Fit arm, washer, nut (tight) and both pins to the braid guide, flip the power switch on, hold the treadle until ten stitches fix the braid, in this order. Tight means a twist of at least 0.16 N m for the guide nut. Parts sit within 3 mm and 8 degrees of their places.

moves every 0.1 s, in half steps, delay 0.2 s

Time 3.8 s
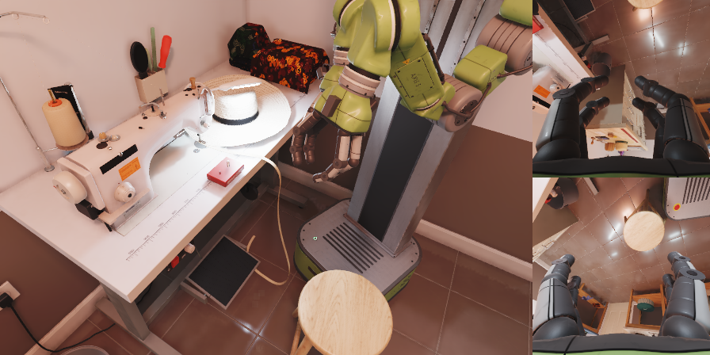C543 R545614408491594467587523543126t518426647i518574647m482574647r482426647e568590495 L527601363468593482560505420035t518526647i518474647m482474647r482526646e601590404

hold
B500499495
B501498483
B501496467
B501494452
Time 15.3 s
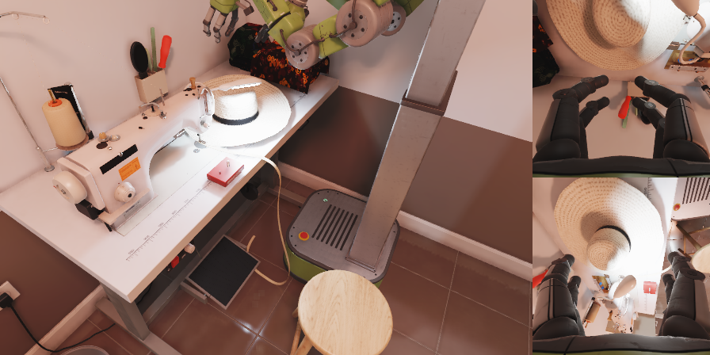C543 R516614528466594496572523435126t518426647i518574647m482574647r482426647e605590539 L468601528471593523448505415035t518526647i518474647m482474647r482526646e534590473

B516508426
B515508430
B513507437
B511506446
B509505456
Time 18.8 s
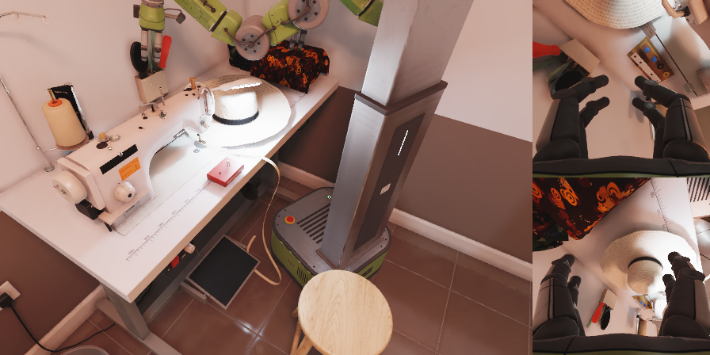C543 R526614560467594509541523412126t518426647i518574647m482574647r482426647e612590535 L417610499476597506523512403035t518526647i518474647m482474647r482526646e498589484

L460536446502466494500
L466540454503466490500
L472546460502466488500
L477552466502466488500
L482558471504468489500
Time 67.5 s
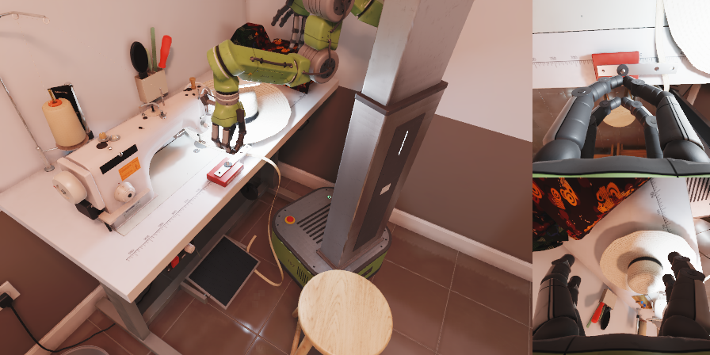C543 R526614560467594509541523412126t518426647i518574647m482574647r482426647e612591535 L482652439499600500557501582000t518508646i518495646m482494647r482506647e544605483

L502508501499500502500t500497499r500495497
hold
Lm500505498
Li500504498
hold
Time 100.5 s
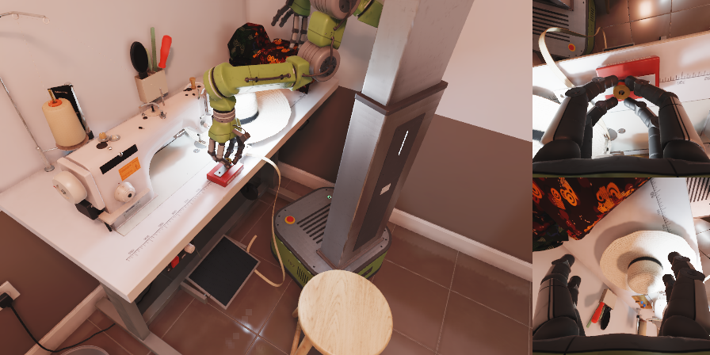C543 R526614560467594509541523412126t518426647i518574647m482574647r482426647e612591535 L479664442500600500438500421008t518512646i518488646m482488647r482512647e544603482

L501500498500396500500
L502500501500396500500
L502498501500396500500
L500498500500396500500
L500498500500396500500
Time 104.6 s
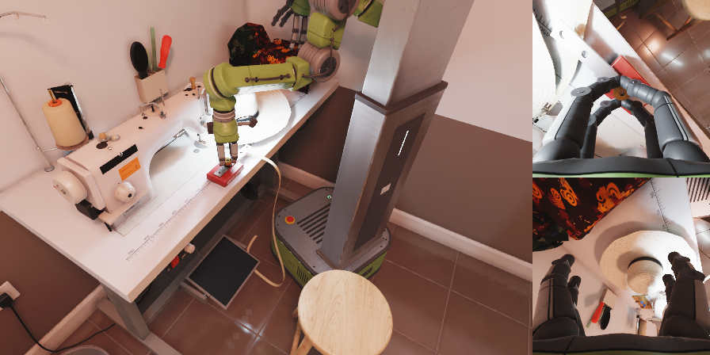C543 R526614560467594509541523412126t518426647i518574647m482574647r482426647e612591535 L479664441500600500511499401000t519503645i518495645m482496646r482505646e544604482

L500498500500608500500
L499498502500608500500
L499500502500608500500
L499498502502608501500
L499498502502608501500
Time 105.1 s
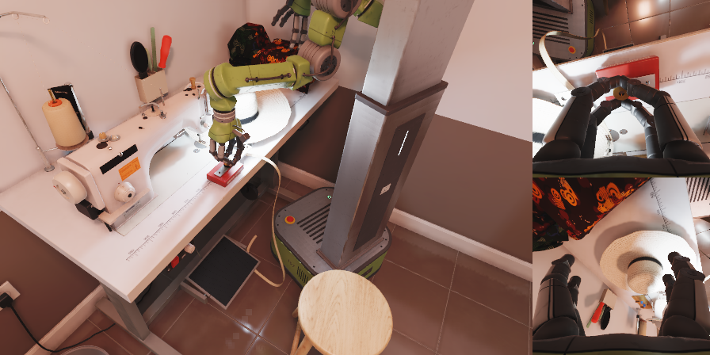C543 R526614560467594509541523412126t518426647i518574647m482574647r482426647e612591535 L479664441500600500422500437000t519502644i518495646m482496646r482505646e544603482

L499500502500608500500e500500500
L499500502500608500500i500532479
L501500502500608500500
L502500501500608500500
L500500500502608501500
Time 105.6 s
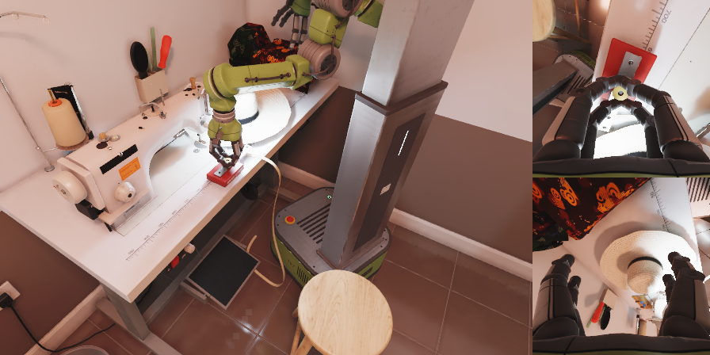C543 R526614560467594509541523412126t518426647i518574647m482574647r482426647e612591535 L479664441500600500406500533000t519502644i518493647m482496646r482505646e544602482

L500500500502608501500
L502500501500606500500
L502498501499594502500
L500498500500578500500
L500500500500546500500
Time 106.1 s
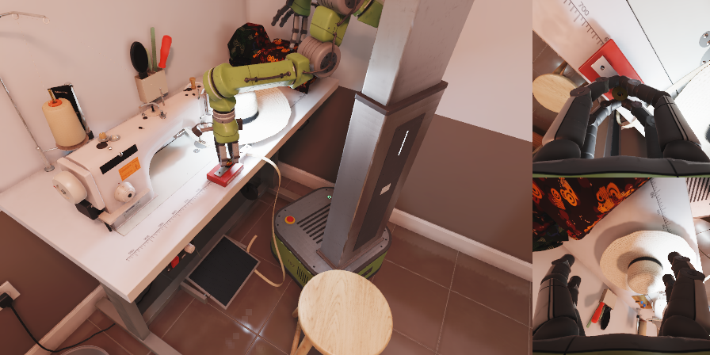C543 R526614560467594509541523412126t518426647i518574647m482574647r482426647e612591535 L479664442500600500477500597000t519502644i518493647m482496646r482505646e544600482

Lt500483491i500530482m500528483r500471482
Lt500481489i500533479m500530480r500468479
Lt500484491i500530482m500527483r500471482
Lt499486492i500526485m500524486r500475485
L500498500500496500500i500527484m500525485r500474485
L500498500500474500500t499491495i500520489m500518490r500481490
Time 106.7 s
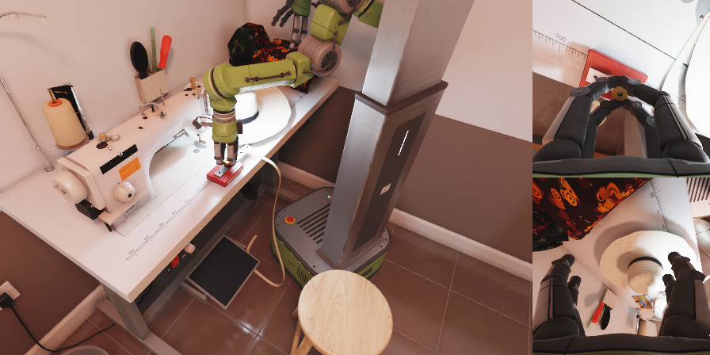C543 R526614560467594509541523412126t518426647i518574647m482574647r482426647e612591535 L479664442500600500513500599000t519502645i518493647m482496646r482505646e544600482

L500500500500448500500t500501499i500506496m500504497r500495497
L500500500500422500500t500508501i500496499m500494500r500505500
L500500500500404500500t500508501i500495500m500494500r500507500
L500498500500398500500m500493502r500509502
L502500501500396500500t500503501m500495501r500505501
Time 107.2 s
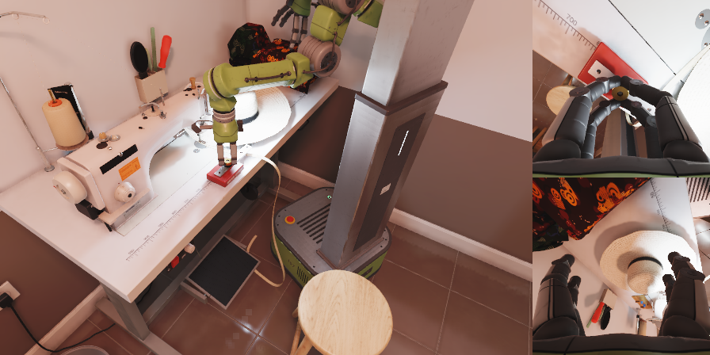C543 R526614560467594509541523412126t518426647i518574647m482574647r482426647e612591535 L479664442500600500478500597000t519506645i518493646m482495645r482504645e544600482

L502500501500396500500
L502500499500396500500m500499500
L501498498500396500500m500501500
L502498501500394500500
L502500501500394500500
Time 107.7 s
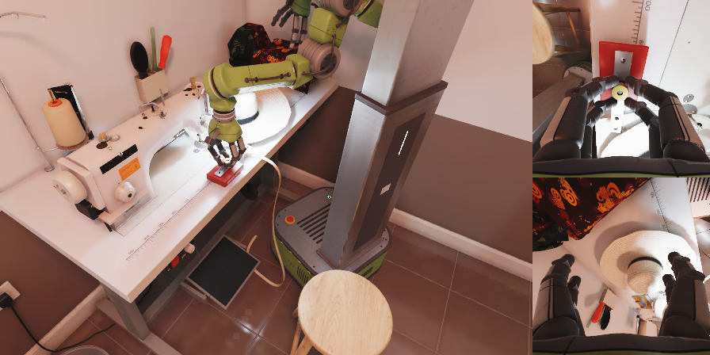C543 R526614560467594509541523412126t518426647i518574647m482574647r482426647e612591535 L479664441500600500407500537007t518512647i518489646m482487647r482512646e544602482

L500500500500396500500
L500498500500396500500
L502498501500396500500
L502500501500396500500
L500500500500396500500
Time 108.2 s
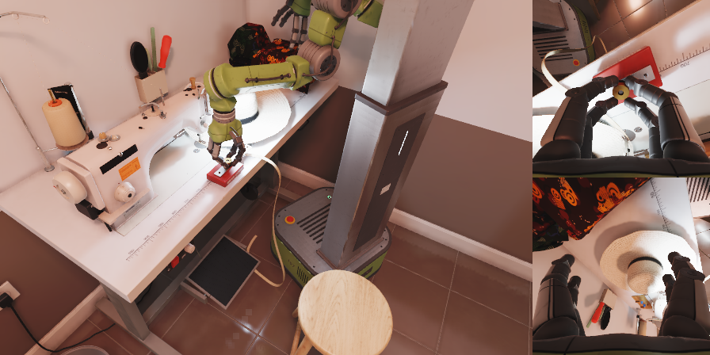C543 R526614560467594509541523412126t518426647i518574647m482574647r482426647e612591535 L479664441500600500418500443008t518512647i518488646m482488647r482512646e544603482

L502500501500396500500
L502498501500396500500
L502498501500396500500
L501498498500396500500
L501500498500396500500
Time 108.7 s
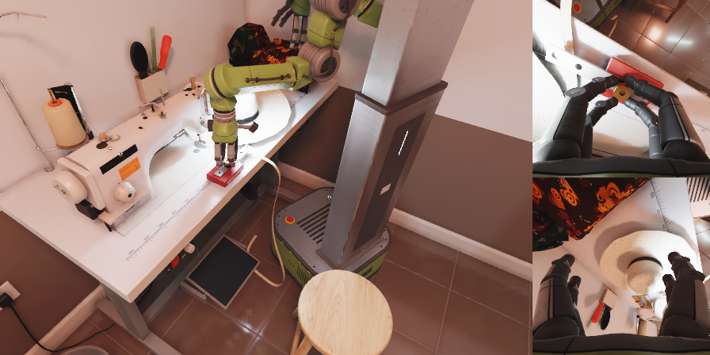C543 R526614560467594509541523412126t518426647i518574647m482574647r482426647e612591535 L479664442500600500501500400008t518512647i518488646m482488647r482512647e544604482

L502500501500394500500
L502500501502396501500
L500498500502396501500
L500498500500396500500
L502500501500396500500
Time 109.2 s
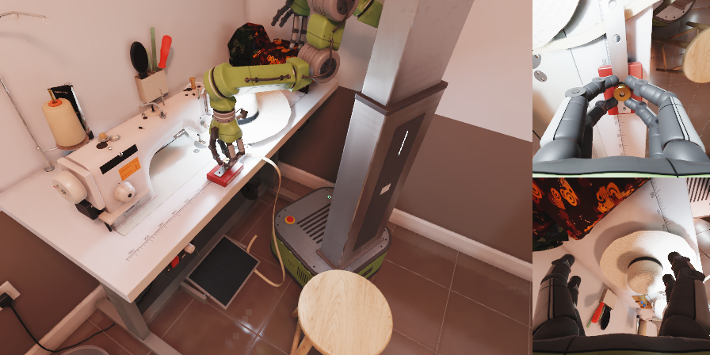C543 R526614560467594509541523412126t518426647i518574647m482574647r482426647e612591535 L479664442500600500583500445008t518512647i518488646m482488647r482512647e544605482

L502500501500396500500
L502498501500396500500
L501498498500394500500
L502500499500396500500
L502500501500410500500
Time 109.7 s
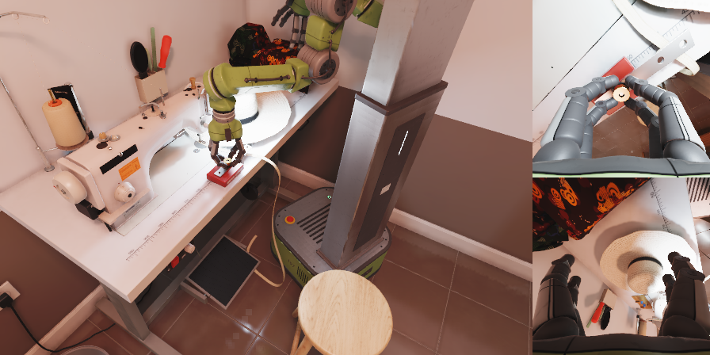C543 R526614560467594509541523412126t518426647i518574647m482574647r482426647e612591535 L479664442500600500593500538008t518512647i518488646m482488647r482512647e544605482

L502498501500426500500
L502498501500456500500
hold
hold
hold
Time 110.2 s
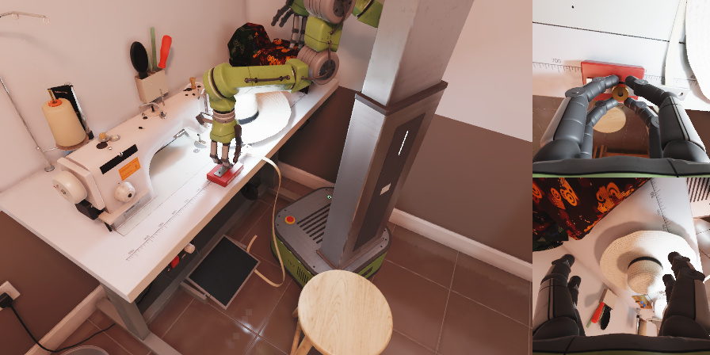C543 R526614560467594509541523412126t518426647i518574647m482574647r482426647e612591535 L479664442500600500543499590008t518512647i518488646m482488647r482512647e544606482

Lt500495500i500505500m500505500r500495500
L501500498500504500500
L501500498500508500500t500495500m500505500r500495500
L500498500499512502500t500495500i500505500m500506500r500495500
L502498501499520502500t500497499i500505498m500505498r500495498
L502500501500532500500t500489495i500516492m500516492r500484492
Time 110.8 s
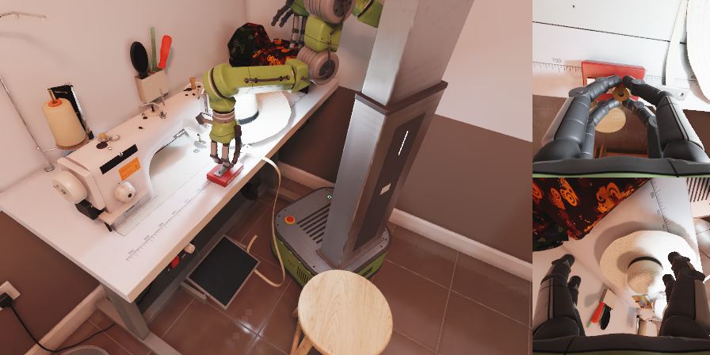C543 R526614560467594509541523412126t518426647i518574647m482574647r482426647e612591535 L479664441501600500545499589000t518508647i518492647m482491647r482509647e543606482

L499500502500550500500t500487493i500519490m500520490r500481490
L499500502500568500500t500494498i500508497m500508497r500493498
L499498502500586500500t500488494i500518491m500515492r500485492
L499498502500600500500t500480489i500529483m500526484r500473484
L499500502500608500500t500477486i500533478m500529480r500469479
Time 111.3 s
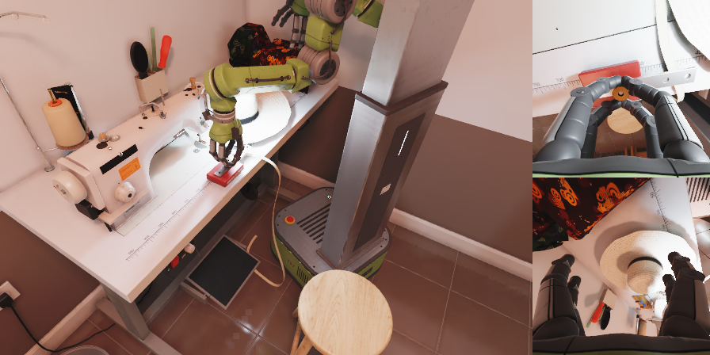C543 R526614560467594509541523412126t518426647i518574647m482574647r482426647e612591535 L479664441500600500575500566000t519505646i518494646m482497645r482504645e544606482

L499500502500608500500
L499498502500608500500
L501498502500610500500
L501500502500610500500
L501500502500608500500i500531479
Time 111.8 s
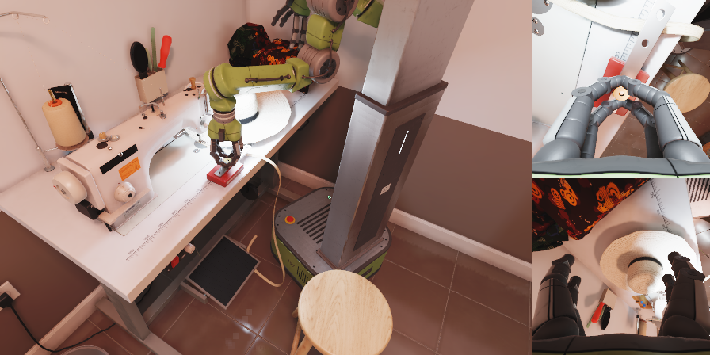C543 R526614560467594509541523412126t518426647i518574647m482574647r482426647e612591535 L479664441500600500597500475000t519503645i518496646m482497645r482506646e544605482

L502498501500608500500i500531480
L502498501501608498500
L500500500501606498500
L500500500500606500500i500532479
L500498500499608502500
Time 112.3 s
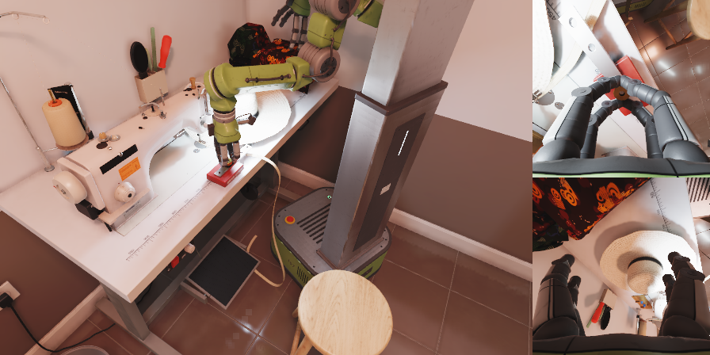C543 R526614560467594509541523412126t518426647i518574647m482574647r482426647e612591535 L479664441500600500530500404000t519503645i518495646m482498645r482507646e544604482

L500498500500608500500
L500500500500608500500
L498500499500608500500
Re500498500 L498500499500608500500i500533478e500504500
L498500499500610500500
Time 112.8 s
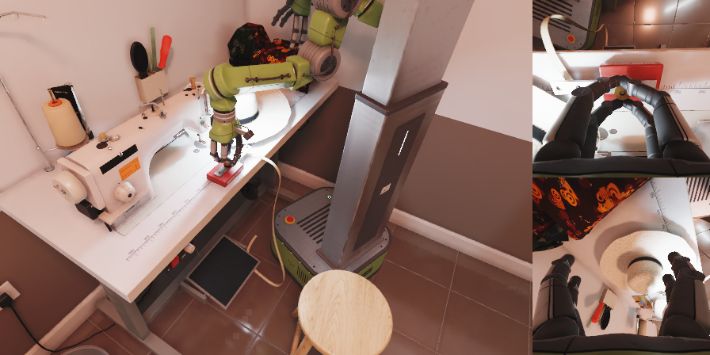C543 R526614560467594509541523412126t518426647i518574647m482574647r482426647e612591535 L479664442500600500436500423000t519503645i518494647m482498645r482507647e544603482

L498500499500608500500
L499500502500608500500
L499498502501608502500
L499500502502608501500
L499500502500608500500
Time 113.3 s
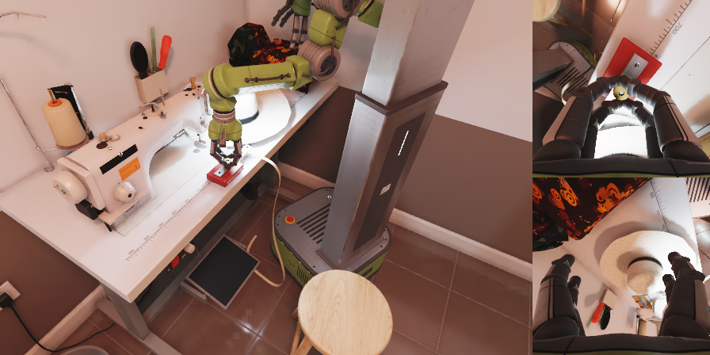C543 R526614560467594509541523412126t518426647i518574647m482574647r482426647e612591535 L479664441501600500401501514000t519503645i518493647m482498645r482507647e544603482

L499500502500608500500
L502500501500608500500
L502498501500606500500
L500498500502594501500
L500500500502578501500
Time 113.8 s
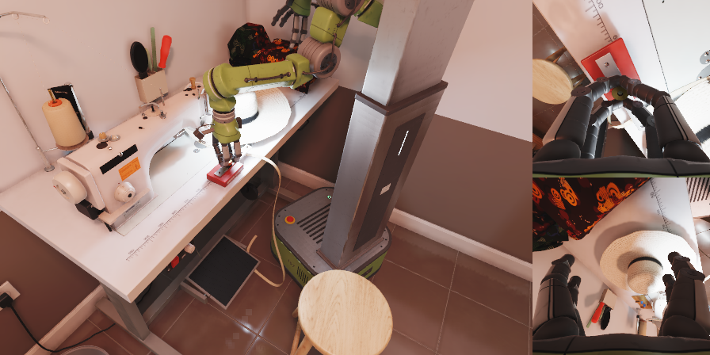C543 R526614560467594509541523412126t518426647i518574647m482574647r482426647e612591535 L479664442500600500459500591000t519503645i518494647m482498645r482507647e544601482

L500500500499546502500
hold
L500498500500502500500
hold
hold
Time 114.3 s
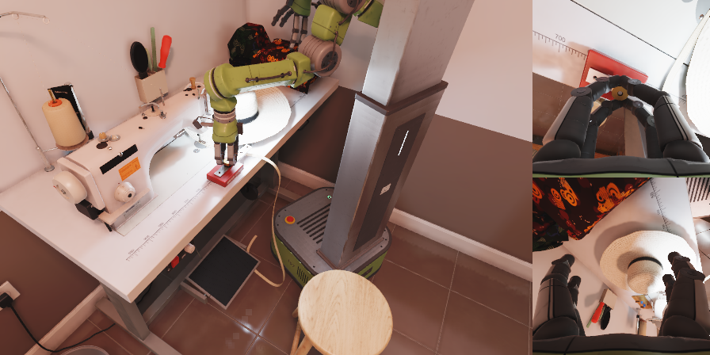C543 R526614560467594509541523412126t518426647i518574647m482574647r482426647e612591535 L479664442500600500514500599000t519503645i518494647m482498645r482507647e544600482

L500500500500474500500t499483490i500530481m500525484r500470482
L500500500500444500500t499488493i500523487m500518489r500478487
L500498500500420500500t499500498i500507495m500503497r500493495
L500498500500404500500t500507501i500496499m500492501r500504500
L500500500500398500500t500507501i500494500m500492501r500505500
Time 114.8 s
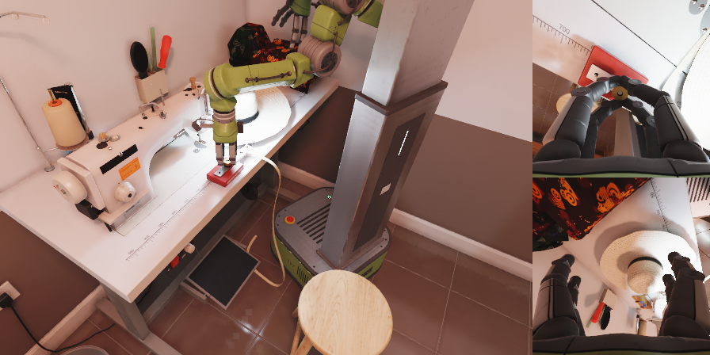C543 R526614560467594509541523412126t518426647i518574647m482574647r482426647e612591535 L479664442500600500494500600000t519503645i518494647m482497645r482507647e544600482

L502500501500396500500m500493502r500507502
L502500499500396500500i500496501m500495501r500504501
L502498499500396500500m500498500
L502500501500394500500
L500498500500394500500m500501500
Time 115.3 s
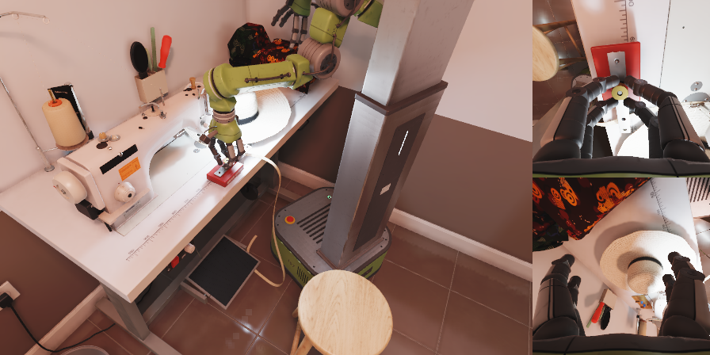C543 R526614560467594509541523412126t518426647i518574647m482574647r482426647e612591535 L479664441500600500416500555006t519511646i518489646m482488647r482512647e544602482

L502500501500396500500
L502500501500396500500
L500498500500394500500
L500498500500394500500
L500498500500396500500
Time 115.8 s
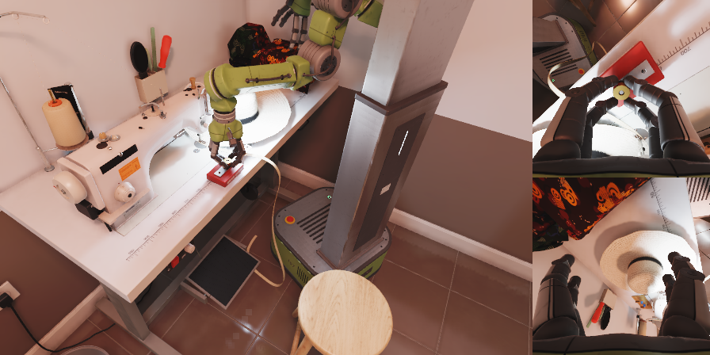C543 R526614560467594509541523412126t518426647i518574647m482574647r482426647e612591535 L479664441500600500408500461008t519512647i518488647m482488646r482512647e544603482

L502500501500396500500
L502500501500396500500
L502500501500396500500
L502498499500396500500
L502500499500396500500
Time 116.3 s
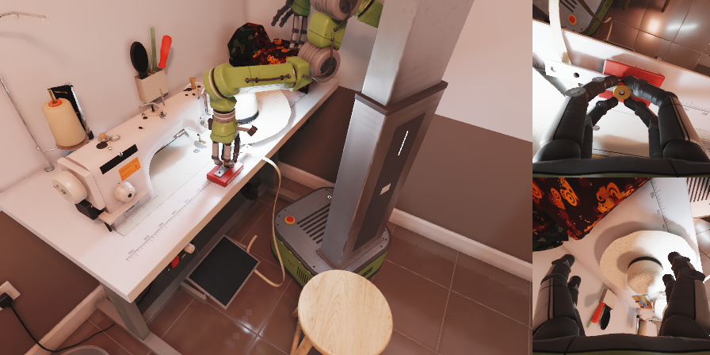C543 R526614560467594509541523412126t518426647i518574647m482574647r482426647e612591535 L479664442500600500481500402008t519512647i518488647m482488646r482512647e544604482

L500498500500394500500
L500500500502394501500
L500500500502396501500
L502500501500396500500
L502498501500396500500
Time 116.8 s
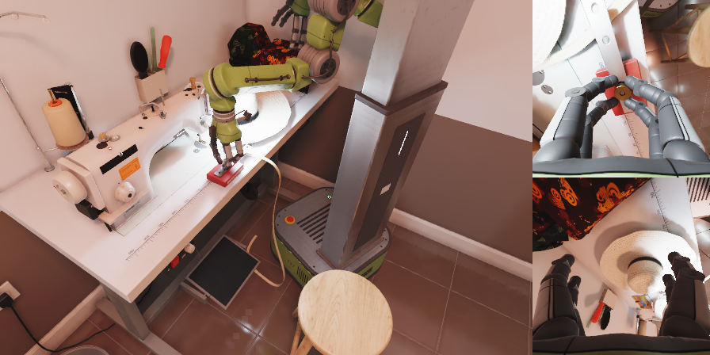C543 R526614560467594509541523412126t518426647i518574647m482574647r482426647e612591535 L479664441500600500571500430008t519512647i518488647m482488646r482512647e544605482

L502498501500396500500
L502498499500396500500
L502500501500396500500
L500500500500396500500
L500498500500398500500
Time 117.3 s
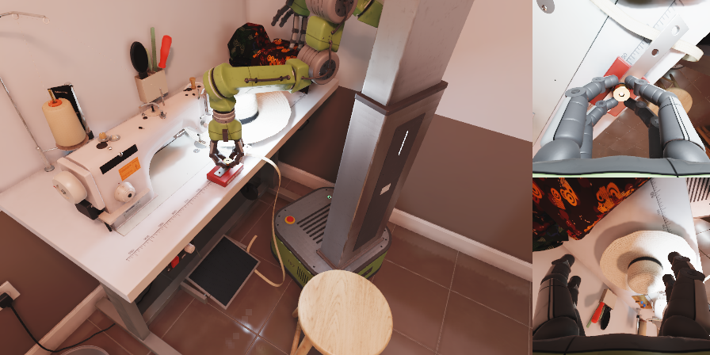C543 R526614560467594509541523412126t518426647i518574647m482574647r482426647e612591535 L479664442500600500598500519008t519512647i518488647m482488646r482512647e544606482

L502498499500408500500
L502498499500424500500
L502500501500456500500
hold
L500498500500498500500
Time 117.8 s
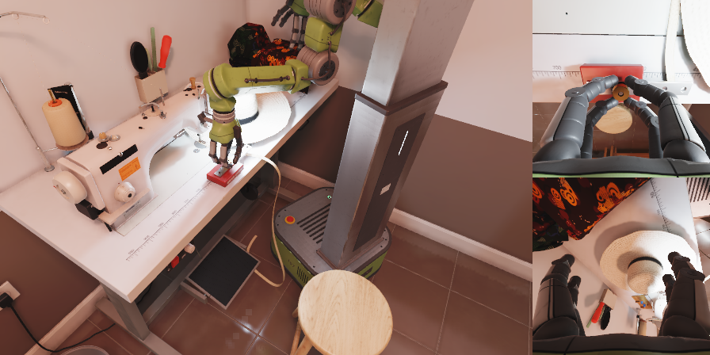C543 R526614560467594509541523412126t518426647i518574647m482574647r482426647e612591535 L479664441500600500548499588008t519512647i518488647m482488647r482512647e544606482

L500498500
hold
Lt500497500i500503500r500497500
L502500501499502502500t500495500i500505500r500495500
L502500501499506502500t500495500i500505500
L502498501500508500500t500495500i500506500r500495500
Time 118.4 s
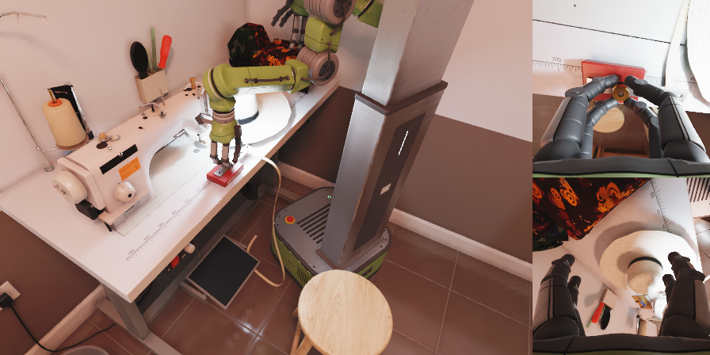C543 R526614560467594509541523412126t518426647i518574647m482574647r482426647e612591535 L479664441501600500542499591007t519511647i518488647m482488647r482512647e543606482

L500498500500510500500t500498499i500503499m500504499r500497499
L501500498500520500500t500492495i500513493m500514494r500487493
L501500498500532500500t500490494i500516491m500517492r500484491
L500498500500548500500t500497498i500505497m500505498r500495497
L499498502500568500500t500490495i500515492m500513494r500486493
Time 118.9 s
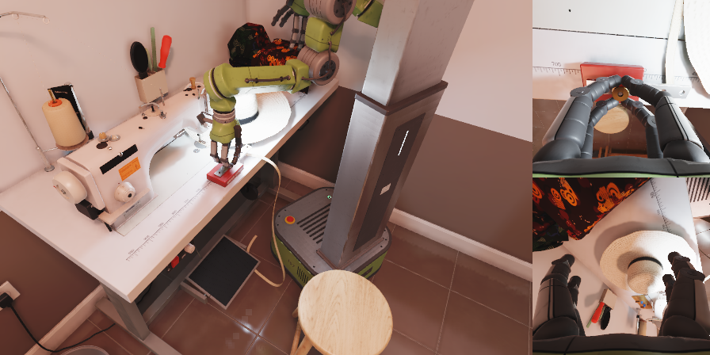C543 R526614560467594509541523412126t518426647i518574647m482574647r482426647e612591535 L479664441500600500551500586000t519506646i518494646m482490646r482507646e544606482

L499498502500588500500t500482490i500526484m500524486r500475485
L499498502500602500500t500479488i500531480m500529482r500470481
L499498502500606500500m500525484r500473483
L499498502500608500500i500528482
L499498502500608500500r500473482
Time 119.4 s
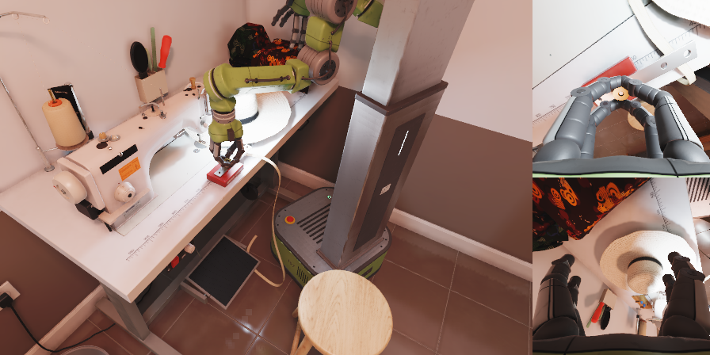C543 R526614560467594509541523412126t518426647i518574647m482574647r482426647e612591535 L479664441500600500594500534000t519504645i518496644m482496643r482503644e544606482

L501498502500610500500
L501500502500610500500
L499500502502608501500
L501498502502608501500
L502498501500608500500
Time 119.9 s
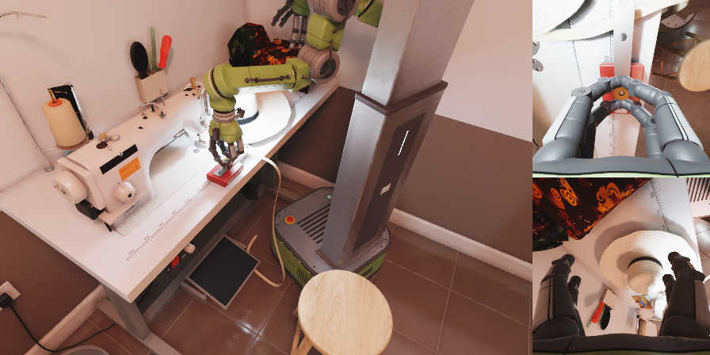C543 R526614560467594509541523412126t518426647i518574647m482574647r482426647e612591535 L479664441500600499579499439000t519504645i518497644m482497643r482504645e544605482

L500500500500608500500r500471481
L500500500500608500500t499480488
L500498500500608500500
L500498500500606500500
L500500500499606502500
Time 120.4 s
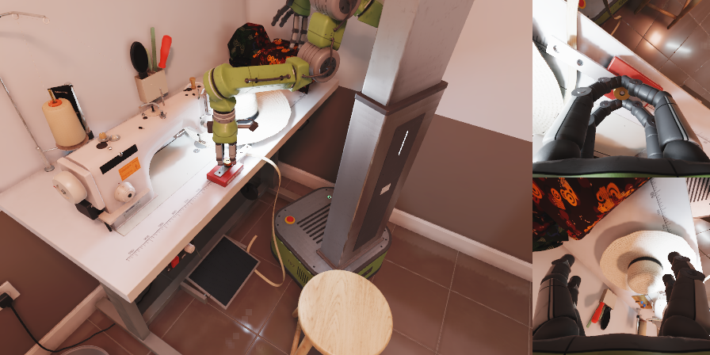C543 R526614560467594509541523412126t518426647i518574647m482574647r482426647e612591535 L479664442500600500491500400000t519504645i518497644m482496643r482506646e544604482

L498498499499608502500
L498498499500608500500
L498500501500608500500
L498498501500608500500
L499498502500608500500
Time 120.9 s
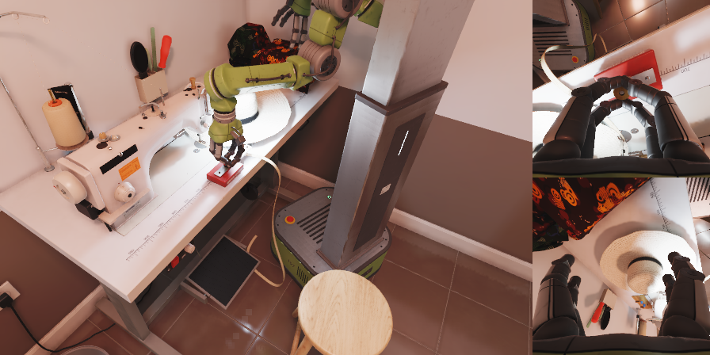C543 R526614560467594509541523412126t518426647i518574647m482574647r482426647e612591535 L479664441500600500411500454000t519503645i518496645m482496643r482506646e544603482

L499498502500608500500i500529481
L499498502501608502500r500470480
L499500502502608501500
L499498502500606500500
L499498502500606500500
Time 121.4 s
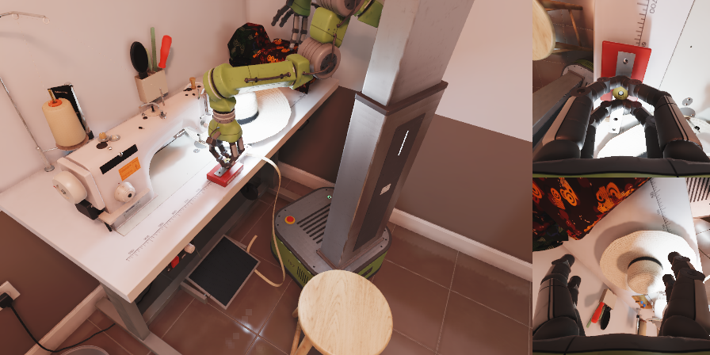C543 R526614560467594509541523412126t518426647i518574647m482574647r482426647e612591535 L479664441500600500414500551000t519503645i518495645m482497643r482504645e544601482

L500500500500606500500
L500500500500596500500
L500498500500576500500
L500498500502544501500
L500500500502516501500
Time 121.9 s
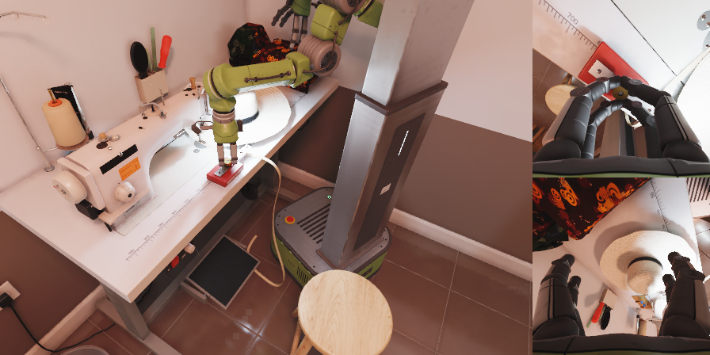C543 R526614560467594509541523412126t518426647i518574647m482574647r482426647e612591535 L479664441501600500492500600000t518504645i518494646m482497643r482505646e544599482

Lt500482490i500528483m500521488r500471482
Lt500480488i500531480m500523486r500468479
L500500500499496502500t500481488r500469479
L500500500499474502500t500487493i500523487m500516492r500476486
L500500500500446500500t500499498i500507496m500502500r500492495
